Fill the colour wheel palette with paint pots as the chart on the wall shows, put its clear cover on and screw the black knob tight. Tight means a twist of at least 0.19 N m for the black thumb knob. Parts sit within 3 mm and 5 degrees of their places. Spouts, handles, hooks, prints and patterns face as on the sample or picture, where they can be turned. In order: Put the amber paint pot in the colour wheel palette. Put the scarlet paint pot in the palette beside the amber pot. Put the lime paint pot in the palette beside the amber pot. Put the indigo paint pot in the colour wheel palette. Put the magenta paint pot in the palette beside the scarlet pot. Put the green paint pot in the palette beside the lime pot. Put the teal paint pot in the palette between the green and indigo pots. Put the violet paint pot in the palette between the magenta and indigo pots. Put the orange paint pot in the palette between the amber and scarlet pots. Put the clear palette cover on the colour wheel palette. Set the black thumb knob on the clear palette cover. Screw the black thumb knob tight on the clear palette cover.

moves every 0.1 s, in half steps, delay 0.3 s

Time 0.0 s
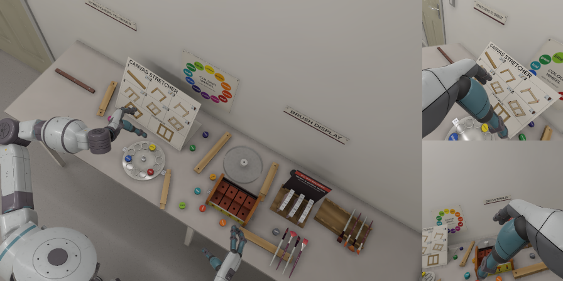C565 R542837297480558579577459549119t521486652i530630654m506630655e539922190 L452851425570567525543488410119t521514652i530370654m506370654e322856406

hold
R500498500 L500496500
R499490498e497484485 L499488498e509512503
R499480498e495468475 L499480498e518520505
R499470498e495458472 L499472498e519514504
R499464498e496454476 L500464500e518502502
R499454498e497446478 L500454500e520494501
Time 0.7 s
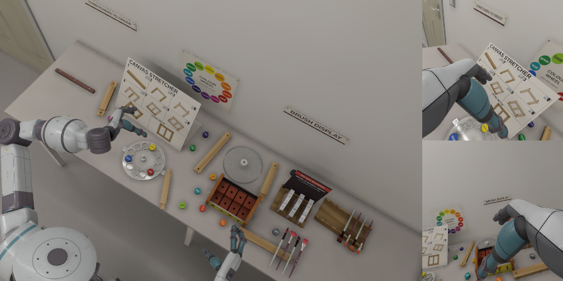C565 R542835296480558579577459549119t521486652i530630654m506630655e539921189 L451849425570567525543488410119t521514652i530370654m506370654e323857406

R500448500502500499500e499438477 L500448500e522488500
R500446500e500438478 L502448499502500499500e522486500
R500454500e499446484 L500456500e516484499
R500458500e498452489 L502458499e513480498
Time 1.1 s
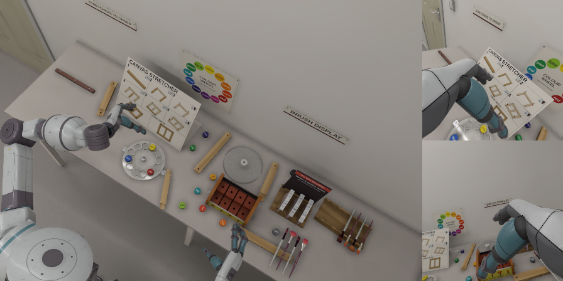C565 R542827296480558579577459549119t521486652i530630654m506630655e538910184 L451840425570567524543488410119t521514652i530370654m506370654e327858406

R500462500e497458492 L500460500e511478498
R500460500e497456492 L500460500e512476497
R500456500e499452491 L500456500e512474497
R500456500e499452491 L500456500e512474497
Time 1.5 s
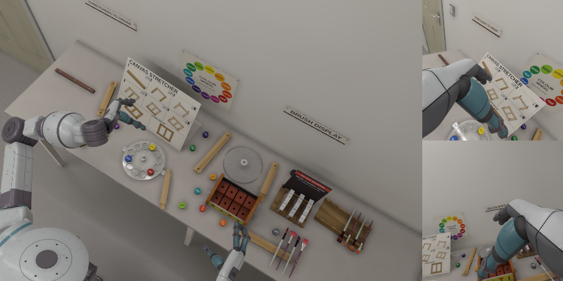C565 R542818296481557580577458549119t521486652i530630654m506630655e538898180 L451832425571566525543488410119t521514652i530370654m506370654e331854406

R499460498e497456492 L500460500e509474496
R500460500e497458495 L500462500e509474496
R500456500e498454494 L500456500e511472495
R500456500e497452492 L500454500e511470495
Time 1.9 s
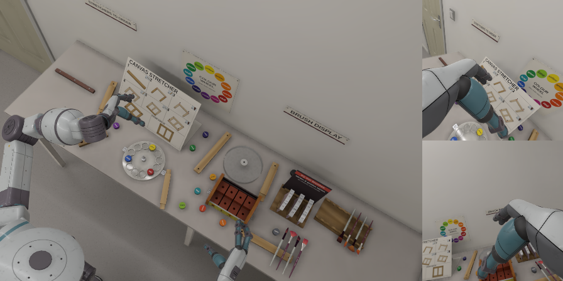C565 R542808296481557580577458549119t521486652i530630654m506630655e538888178 L451822424571566525543488410119t521514652i530370654m506370654e333849405

R499454498e497452492 L500454500e511468495
R499452498e497450492 L499452498e510468493
R499450498e497448492 L499450498e510466493
R500452500502500499500e496450491 L500450500502500499500e509466492
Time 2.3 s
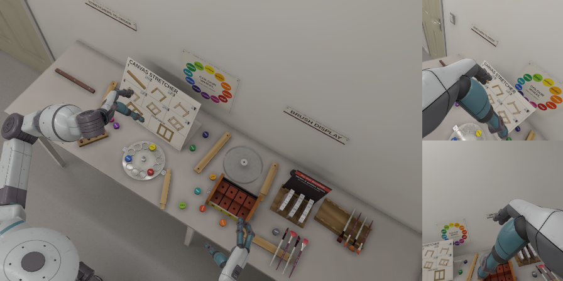C565 R541800296481557580577458549119t521486652i530630654m506630655e537879177 L451814425571566525543488410119t521514652i530370654m506370654e335843404

R500456500e494454492 L500454500e507468493
R500460500e494458495 L500462500e506470491
R499460498e494458495 L499460498e505468489
R499460498e493456493 L499458498e506468488
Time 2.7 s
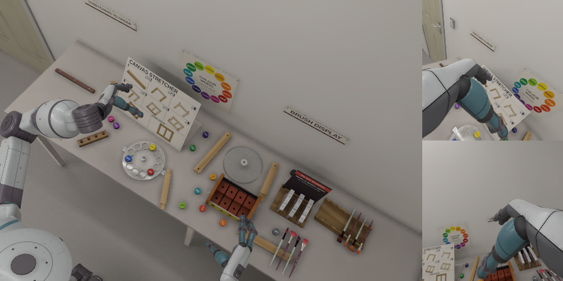C565 R541790296481557580576458549119t521486652i530630654m506630655e537868175 L451803424571566525542488410119t521514652i530370654m506370654e337836403

R499456498e493452490 L499456498e508468487
R499456498e493450490 L502456499e509468484
R500458500e490450490 L500458500e508468483
R502460499e489452488 L500460500e505470479
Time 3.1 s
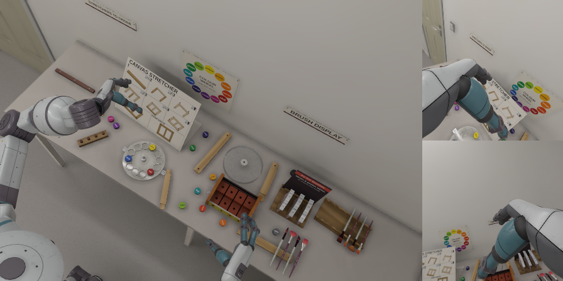C565 R541780296481557580576457549119t521486652i530630654m506630655e536859174 L451793424571566525542488410119t521514652i530370654m506370654e338830401

R503462501e487450485 L500464500e507474478
R501470502e486454483 L501474502e506480474
R502480503498500501500e484462484 L502484503e505488472
R503492505e489472484 L504496502498498501500e514504478
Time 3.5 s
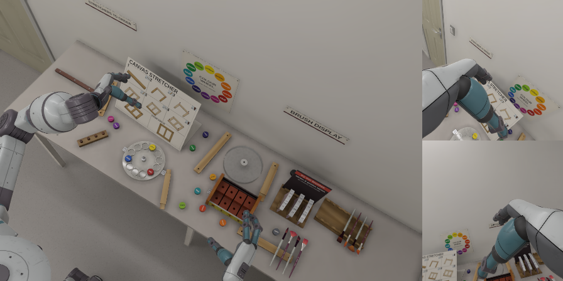C565 R541772295481557580576457549119t521486652i530630654m506630655e534848172 L451785424571566525542488410119t521514652i530370654m506370654e339823397

R503504505498502501500e495482486 L503508505e520518486
R503506505498502501500 L503512505e517520496
R501496502 L501496502500500500500
L499490498
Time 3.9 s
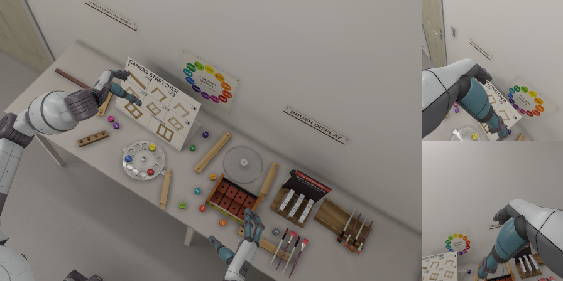C565 R541767296480557580576458549119t521486652i530630654m506630655e531840168 L451781424571566525543488410119t521514652i530370654m506370654e341821392

hold
hold
hold
R498498501501498502500
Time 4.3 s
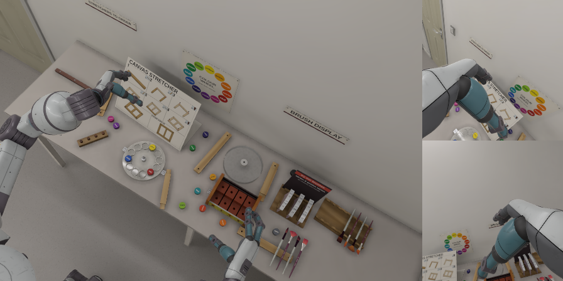C565 R542769297480558579577459549119t521486652i530630654m506630655e531839167 L452783425570567524543487411119t521514652i530370654m506370654e343823391

R492498503502496506500
R488496503503496508500e499496496
R483494504505494511500e498494494
R476492504506492515500e498496494
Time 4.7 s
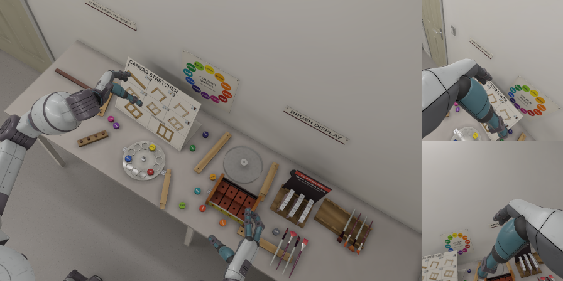C565 R541769297479557579577460549119t521486652i530630654m506630655e531839167 L452783425570567524543487411119t521514652i530370654m506370654e343823391

R475494505507490517500e499498496
R471492508508488522500e498498494
R470492509508486526500e498498494
R466484507509484530500e498494494
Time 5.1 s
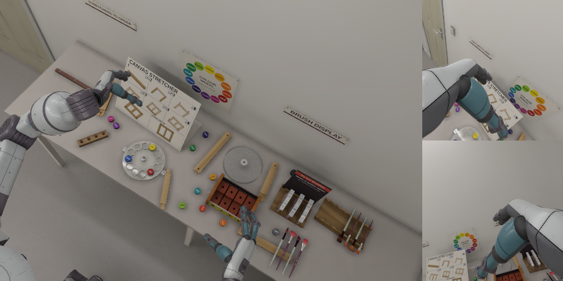C565 R538768298472553580578464551119t521486652i530630654m506630655e531839167 L452783425570567524543488411119t521514652i530370654m506370654e343823391

R462486504508484533500e498496494
R461480503510482536500e498496494
R461476503511482541500e499496491
R462474502509480545500e499496491
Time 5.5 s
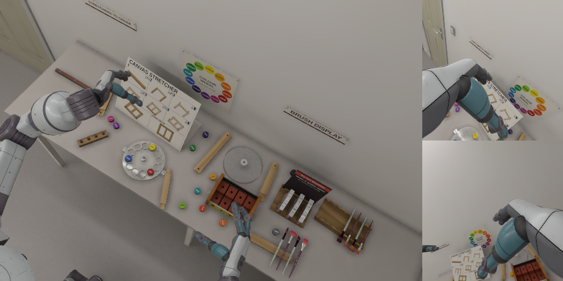C565 R530765300453540578578477558119t521486652i530630654m506630655e530838165 L452783425570567524543487411119t521514652i530370654m506370654e343823391

R464468498510480549500e499494491
R468464495509480552500e498494489
R471464493508480558500e496496491
R475458493508478560500e496494491
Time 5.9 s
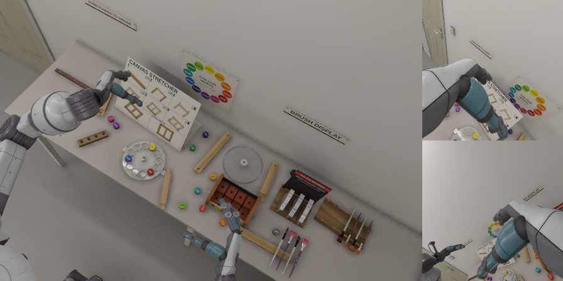C565 R521759300434518573573496568119t521486652i530630654m506630655e530837163 L452783425570567524543488411119t521514652i530370654m506370654e343823391

R483458490505478564500e497494488
R492456488505478567500e498494489
R502454489504478570500e498494489
R512450489502476574500e499492491
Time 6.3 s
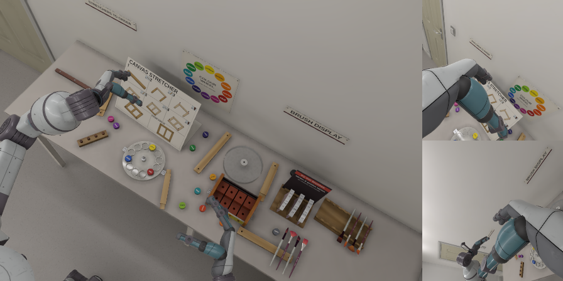C565 R514750298423484562559521578119t521486652i530630654m506630655e529835161 L451782425570567525543488411119t521514652i530370654m506370654e343823391

R520454491500476578500e498492489
R530460491499478580500e496492491
R542464493498478582500e497492488
R554470497496476583500e498490489
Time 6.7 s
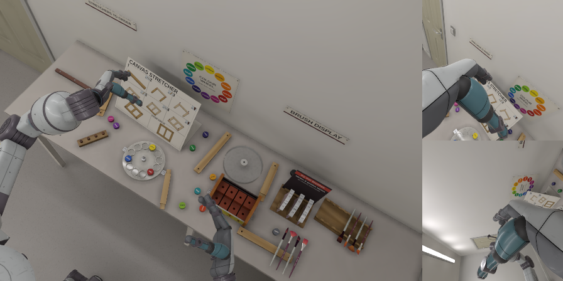C565 R516738295433444549528543586119t521486652i530630654m506630655e529833159 L452782425570567524543488411119t521514652i530370654m506370654e343823391

R562478501496476585500e498488489
R567488505495476588500e498488489
R572502509492476591500e498488489
R577512513492476591500e499488491
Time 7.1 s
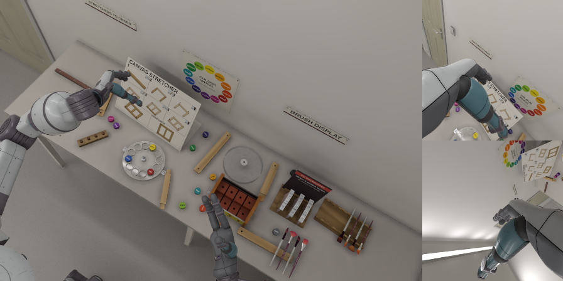C565 R527730294469415542484548586119t521486652i530630654m506630655e529831157 L451783425570567524543488411119t521514652i530370654m506370654e343823391

R578520514492478591500
R578538519490478592500
R574548522489478593500
R569560523489478593500
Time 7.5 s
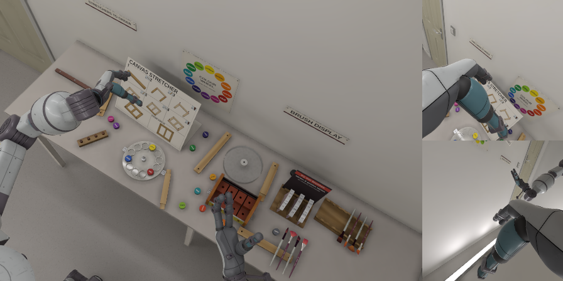C565 R542730296513412545448532579119t521486652i530630654m506630655e528829154 L452783425570567524543488411119t521514652i530370654m506370654e343823391

R560568524490480592500
R553578524490482592500
R543584524487482591500e500482493
R533590523487484591500e499480488
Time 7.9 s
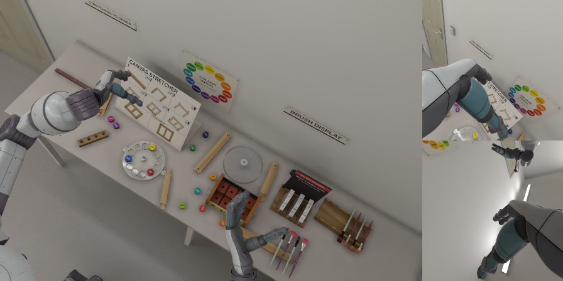C565 R560741301557440557426494567119t521486652i530630654m506630655e528826153 L452782425570567524543488411119t521514652i530370654m506370654e343823391

R524600525486482597500e499480488
R515598519489486593500
R505594514486488585500
R498594511485490583500
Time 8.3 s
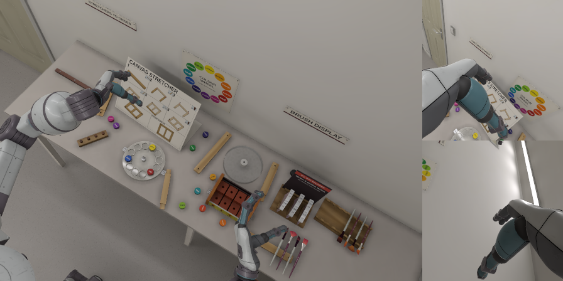C565 R570763307572496569440447560119t521486652i530630654m506630654e528823151 L452783425570567524543488411119t521514652i530370654m506370654e343823391

R491586508485494581500e502484496
R488582501483496577500e502494503
R485578496481498574500e502490499
R483570490478498571500e503486501
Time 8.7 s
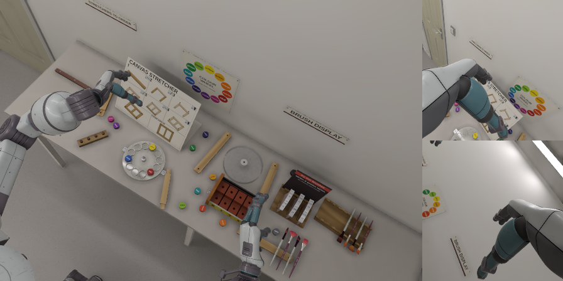C565 R570785309554544572476426563119t521486652i530630654m506630654e527819149 L452782425570567524543488411119t521514652i530370654m506370654e343823391

R481566484476500567500
R480556478474500561500
R477546474474500557500
R476538473475500551500e504486502
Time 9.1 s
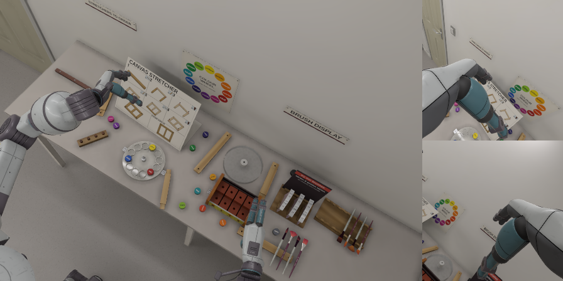C565 R567801308525571566510431571119t521486652i530630654m506630654e528818149 L452782425570567524543488411119t521514652i530370654m506370654e343823391

R476530473476500546500e504490502
R476522473477500540500
R476516473479498534500
R478510471482496530500
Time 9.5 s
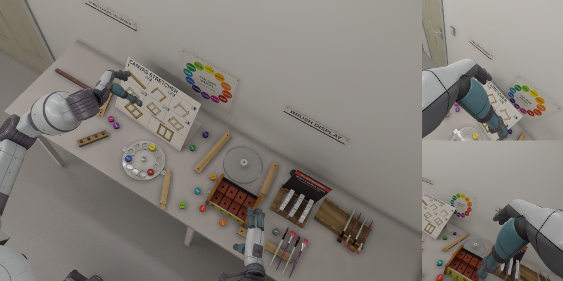C565 R560812302488586550537457582119t521486652i530630654m506630654e528815149 L451782425570567524543488411119t521514652i530370654m506370654e343823391

R478508471483496529500
R480504475484498526500
R481504479486498522500e503496505
R485500481488496518500e503498505
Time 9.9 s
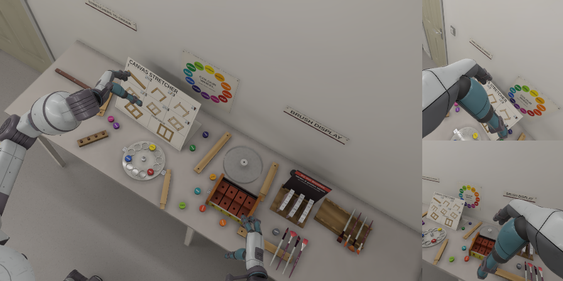C565 R554816295467587537544479588119t521486652i530630654m506630654e529813149 L451782425570567524543488411119t521514652i530370654m506370654e343823391

R487500485490496514500e502494503
R488498486492498510500e501488497
R490498490494498509500e501492497
R495502493
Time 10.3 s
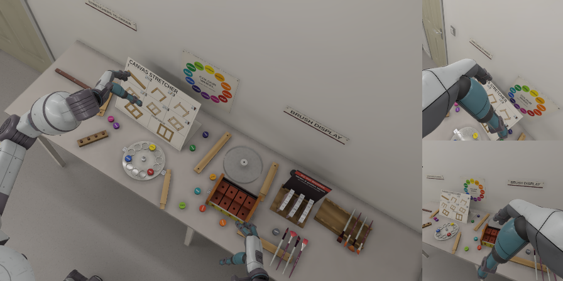C565 R549816290453584528544494590119t521486652i530630654m506630654e529813150 L452783425570567524543488411119t521514652i530370654m506370654e343823391

R499496498
hold
R499502498498500501500
hold
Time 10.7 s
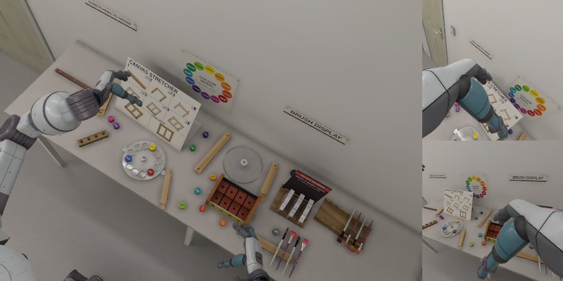C565 R548816288449582525543499590119t521486652i530630654m506630654e529812150 L451783425570567524543488411119t521514652i530370654m506370654e343823392

R500500500
Lm500501500
Li497500500m500518500
Li494500500m501556481
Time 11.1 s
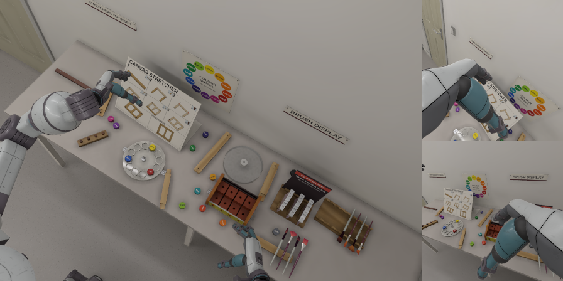C565 R548816288448582525543500590119t521486652i530630654m506630654e529812150 L451782425570567524543488411119t521514652i530370654m506370654e343823392

Li493500499m502567457
Li494500499m502553443
Lm502523457
Li499500500
Lm500501493
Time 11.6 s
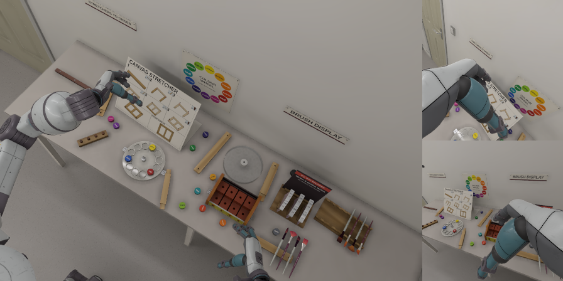C565 R548816288448582525543500590119t521486652i530630654m506630654e529811150 L452782425570567524543488411103t521514652i526371653m506409646e343823392

hold
Lm500500499
hold
B502501501
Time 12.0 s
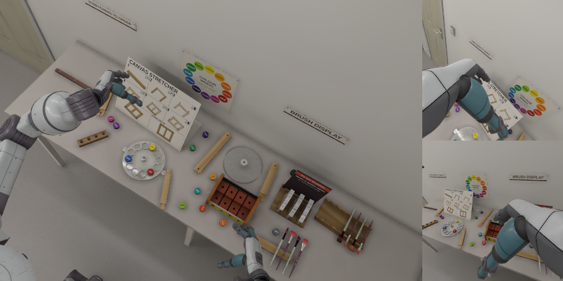C565 R548816288448582525543500590119t521486652i530630654m506630654e529811150 L452782425570567524543488411086t521514652i522371653m508445593e343823392

B508506503
B518513507
B529521511
B539528514
B545532516
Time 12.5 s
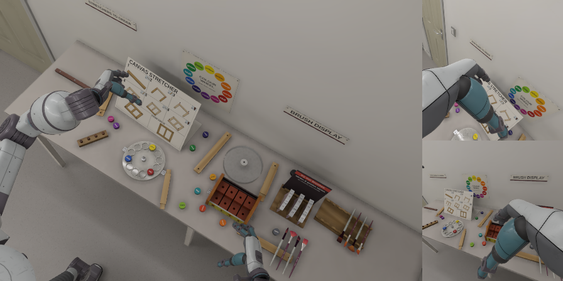C565 R548816290448582525543500590119t521486652i530630654m506630654e530811152 L451782426570567525544488411086t521514652i522371653m508446593e343823393

B547534517
B546534517
B543532516
B536527514
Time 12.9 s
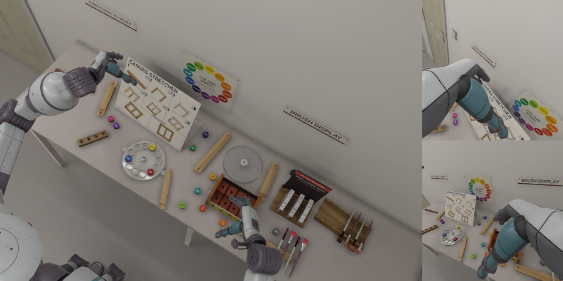C565 R545816319447582522539500592119t521486652i530630654m506630654e533812175 L442783451569567528547488413086t521514652i522371653m508446593e337823409

R500500496 B528520511
B518512506
hold
hold
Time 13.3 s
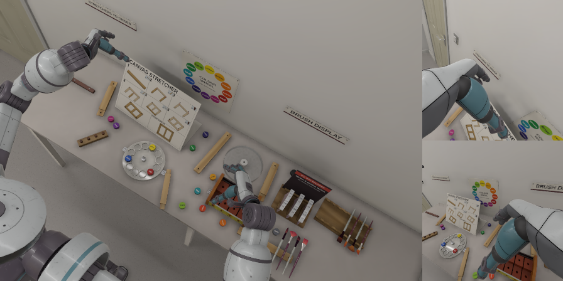C565 R541816345446582520535501594119t521486652i530630654m506630654e535811205 L433783473568567530551487415086t521514652i522371653m508446593e328823429

hold
hold
hold
hold
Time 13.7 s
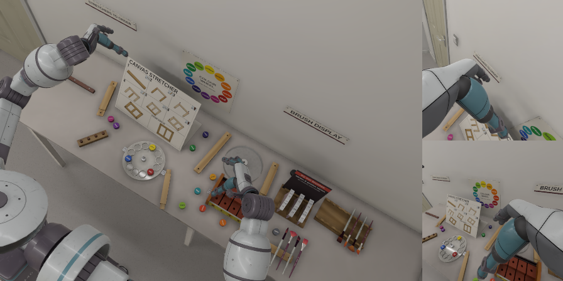C565 R540816353446582519534501594119t521486652i530630654m506630654e536811212 L431783479568567531551487415086t521514652i522371653m508446593e326823434

hold
hold
hold
hold
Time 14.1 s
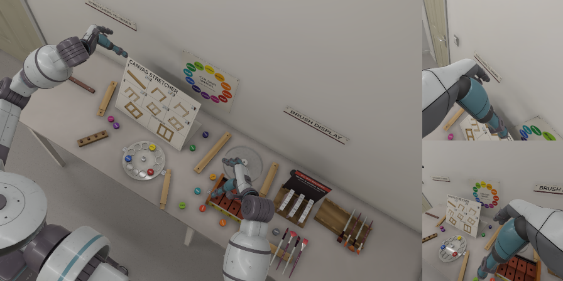C565 R540816352446582519534500594119t521486652i530630654m506630654e536812211 L431783479567567531552487415086t521514652i522371653m508446593e327823434

hold
hold
E496503
E476519
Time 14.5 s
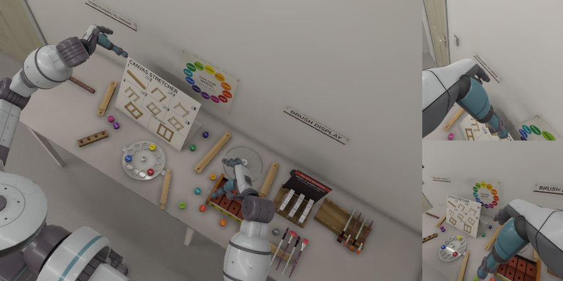C565 R540816351446582520534500594119t521486652i530630654m506630654e536811212 L431782477568567531551488415086t521514652i522371653m508446593e327823434

E446543
E417567
E404577
E414570
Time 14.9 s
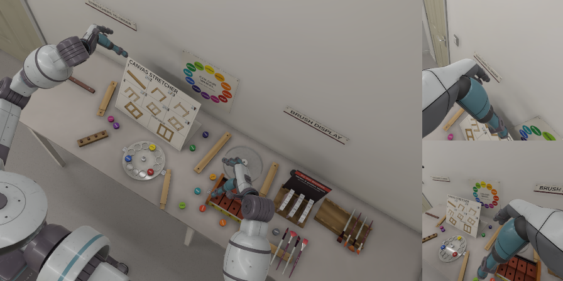C565 R540816352446582519534500594119t521486652i530630654m506630654e536811212 L431783478568567531552488415086t521514652i522371653m508446593e326823434

E442547
hold
hold
hold
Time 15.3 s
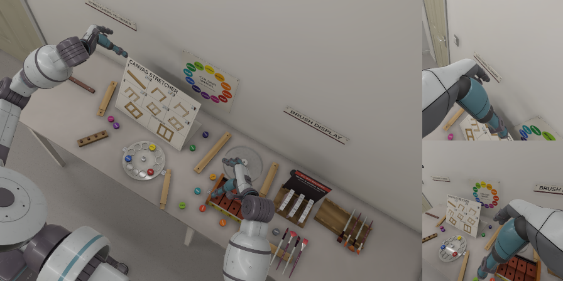C565 R540816351446582519534500594119t521486652i530630654m506630654e536811212 L431783478568567531552488415086t521514652i522371653m508446593e326823434

hold
hold
hold
hold
hold
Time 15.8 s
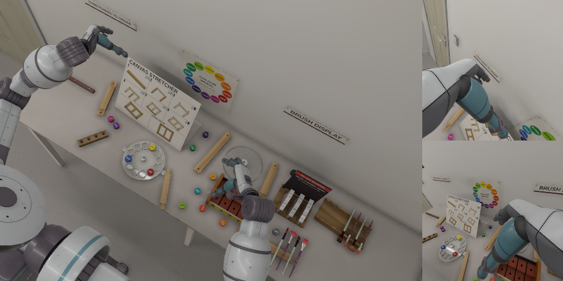C565 R540816351446582519534500594119t521486652i530630654m506630654e536811212 L431782478568567531552488415086t521514652i522371653m508446593e326823434

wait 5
L511512491500502500500t500497501i500509502
L523526479500504500500t500494502i500513502
L539544466501506503500t500491501i500514501
L552556458499510504500t500490501i500512500
L562564450499512504500t500489500i500510500e524532492
L563570448501512503500t500490500i500511500e526534491
